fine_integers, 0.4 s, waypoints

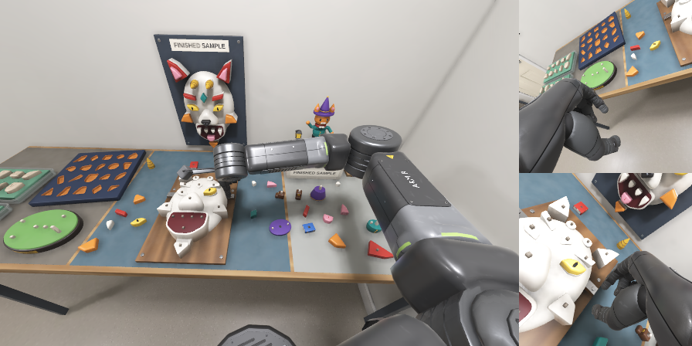R 504 -79 105, 1 0 -100, 99 -13 1, 14, tips 15 26 124, 15 67 126, 6 43 74, -10 39 65, -21 38 58. L 274 418 225, 0 0 -100, -100 0 0, 24, tips 15 -20 124, 15 -74 125, 6 -44 74, -10 -40 66, -21 -39 59. Base. Camera 89 -28 552, 69 -27 -68, -35 -94 1
50400,-7854,10474,23542,20724,58,1424,1502,2589,12447,1514,6727,12562,628,4300,7361,-951,3911,6455,-2094,3801,5769,27353,41837,22508,22205,-22219,20,2447,1487,-1950,12424,1519,-7429,12505,631,-4366,7433,-999,-4001,6604,-2142,-3909,5939,0,0,0

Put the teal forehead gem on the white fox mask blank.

45345,-14333,7693,21613,22710,19,1567,1509,2468,12447,1476,6849,12556,626,4338,7473,-952,4017,6575,-2090,3852,5866,27310,41905,22465,22204,-22205,20,2445,1460,-1949,12416,1561,-7412,12523,628,-4371,7499,-1005,-4002,6533,-2070,-3864,5948,-11,-3,2
